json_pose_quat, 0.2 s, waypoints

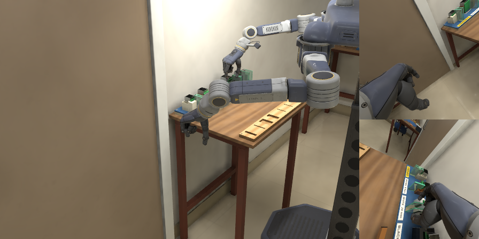R 536 -165 134, -2 2 -100, 54 84 1, 26, tips 15 18 124, 15 76 125, 6 43 74, -10 40 66, -22 40 59. L 390 538 180, 0 0 -100, -96 26 0, 43, tips 15 -7 125, 15 -86 125, 6 -43 74, -10 -40 66, -21 -39 59. Base. Camera -155 1599 880, 44 -77 -46, -88 -48 -3
{"right": {"position": [0.536, -0.165, 0.134], "rotation": [0.010, -0.281, -0.960, -0.006], "gripper": 0.026, "thumb": [0.015, 0.018, 0.124], "index": [0.015, 0.076, 0.125], "middle": [0.006, 0.043, 0.074], "ring": [-0.010, 0.040, 0.066], "little": [-0.022, 0.040, 0.059]}, "left": {"position": [0.390, 0.538, 0.180], "rotation": [0.001, -0.607, 0.795, 0.000], "gripper": 0.043, "thumb": [0.015, -0.007, 0.125], "index": [0.015, -0.086, 0.125], "middle": [0.006, -0.043, 0.074], "ring": [-0.010, -0.040, 0.066], "little": [-0.021, -0.039, 0.059]}, "base": [0.000, 0.000, 0.000]}

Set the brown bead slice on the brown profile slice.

{"right": {"position": [0.527, -0.172, 0.135], "rotation": [0.001, -0.203, -0.979, 0.000], "gripper": 0.027, "index": [0.015, 0.076, 0.126], "middle": [0.006, 0.044, 0.074]}, "left": {"position": [0.390, 0.539, 0.180], "rotation": [0.000, -0.607, 0.795, 0.000], "index": [0.015, -0.087, 0.126], "little": [-0.021, -0.040, 0.059]}}
